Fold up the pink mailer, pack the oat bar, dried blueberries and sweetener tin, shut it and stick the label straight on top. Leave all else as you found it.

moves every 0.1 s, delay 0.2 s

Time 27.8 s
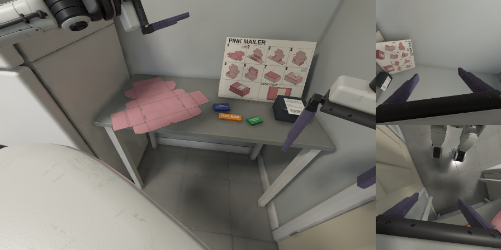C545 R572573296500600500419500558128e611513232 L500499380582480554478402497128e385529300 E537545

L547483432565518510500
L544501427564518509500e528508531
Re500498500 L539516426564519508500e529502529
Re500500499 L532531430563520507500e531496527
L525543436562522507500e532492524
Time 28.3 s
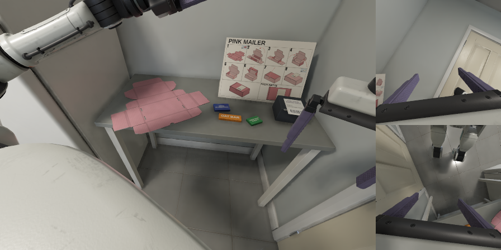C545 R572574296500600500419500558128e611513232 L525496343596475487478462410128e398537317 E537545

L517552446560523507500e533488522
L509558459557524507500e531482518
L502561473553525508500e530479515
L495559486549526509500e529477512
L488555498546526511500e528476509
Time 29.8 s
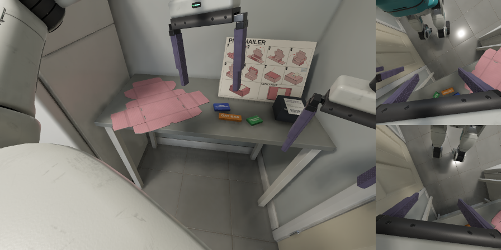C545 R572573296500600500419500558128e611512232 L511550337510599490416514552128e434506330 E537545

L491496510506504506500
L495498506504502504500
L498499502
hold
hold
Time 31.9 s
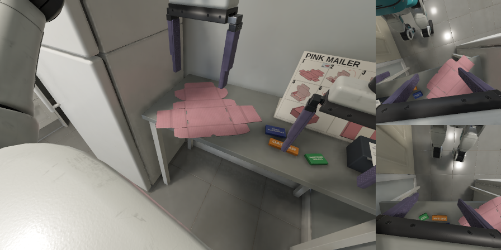C545 R572573296500600500419500558128e611513232 L507548342500600500419500558128e437503330 E537545

B535502560
R499500501 B539502567
B542503571
B542503573
B541503571
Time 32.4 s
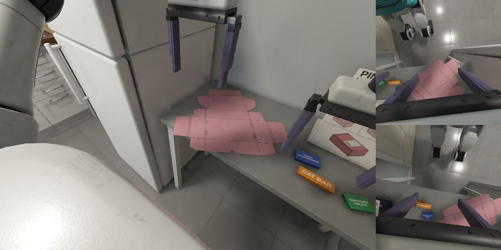C545 R572573296500600500419500558128e610512232 L507548342500600500418500558128e436503329 E537545

B538502566
B533502558
B527501548
B520501535
L500499499 B512500521
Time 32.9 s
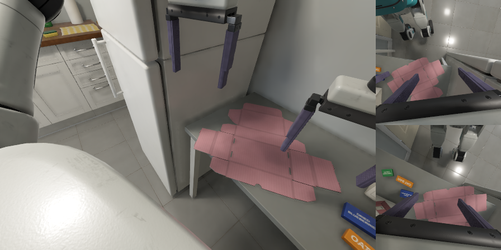C545 R572573296500600500419500558128e610512232 L507548342500600500418500558128e436503329 E537545

R501500499 L501499499
R501500498
hold
hold
hold
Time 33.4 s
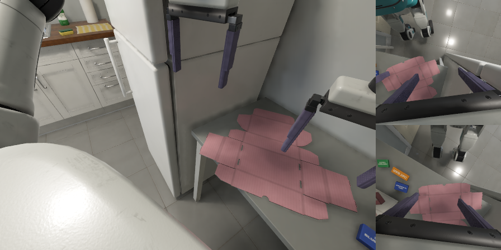C545 R572573296500600500419500558128e611513232 L507548342500600500418500558128e436503329 E537545

hold
hold
E496501
E477503
E446507
E413511
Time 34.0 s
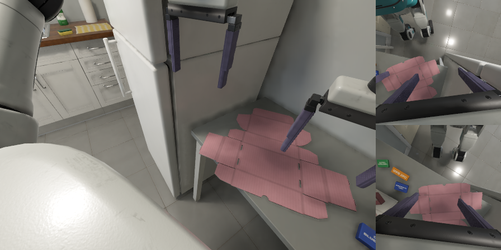C545 R570573297500600500417500556128e611513234 L504548342500600500417500556128e434503327 E536545

E389515
E380516
E389515
E415511
E450507
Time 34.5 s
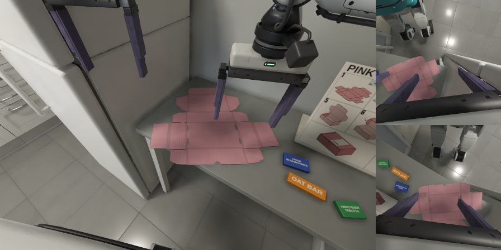C550 R526572323500600500400500505128e593511290 L446547327500600500400500505128e393502278 E504549

hold
hold
hold
hold
hold
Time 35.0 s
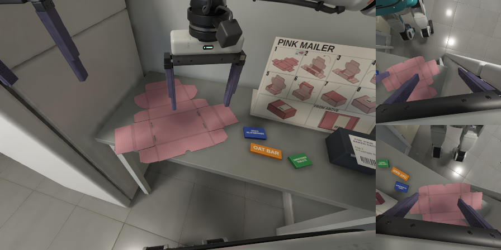C551 R509571326500600500401500488128e581511305 L430546316500600500401500487128e387501259 E494550

hold
R507510521503498498478 L503519513502498503477
R514521542507495496460 L505538527504497507460
R517526550508494494460 L507547533505496508460
R517525550508494494460 L507545533505496508460
R516523549508494495465 L506544532506496508460e518508523
R517524550508494495461 L507544532506496508460e520509523
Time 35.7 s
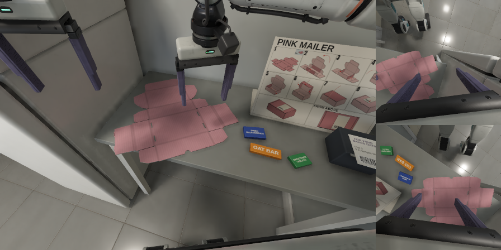C551 R514580343506599509402507481086e579515307 L432562327490599505402491482094e392505268 E494550

R517524550509494494500 L507544532506496508460e522512524
R516524550509494494476 L506545532506496508460e525515525
R515524550509494495500 L506545532506496508477
R516525549509494495481 L506545531506496508482
R514529544508494495500 L506545528505497507500
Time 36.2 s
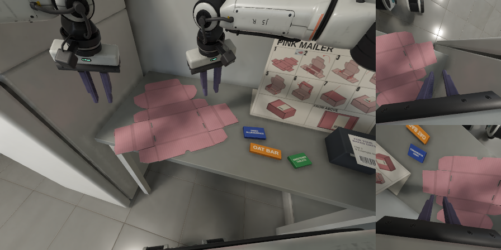C551 R522593370514596524406520472017e573523310 L435586344474596512406478474015e405513282 E494550

R511533537507495496500 L505545522504498505500
R506534522 L504541513
R501530508 L502532505
R499517501502500500500 L500517501501500500500
hold
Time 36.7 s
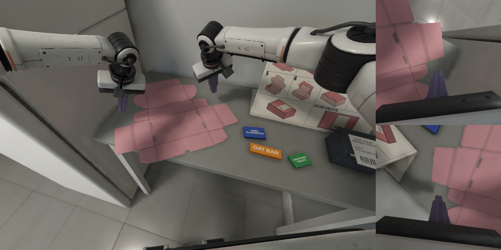C551 R528609387517592534410529468000e567534311 L437610355464592515410470468000e415525290 E494550

R500500500 L500500500501500500500
L500500500
hold
R499502500 L501501500
R498511500 L502511501
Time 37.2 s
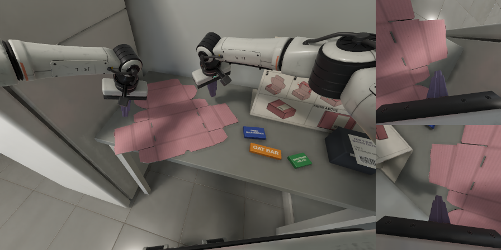C551 R527612388517592536410529468000e567534311 L437612355464592517410471468000e415526290 E494550

R497521500 L503520502
R497521499 L503520502
R498514499 L502514501
R499508500 L502509501
R499507500 L501506501
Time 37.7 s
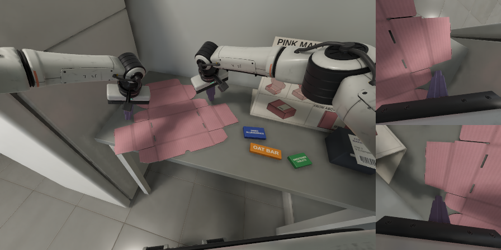C551 R526620387517592535410529468000e565538311 L438619356464592516410471468000e418530291 E494550

L501503500
L500502500
hold
hold
R494501498 L505501502
R490501497 L509501503
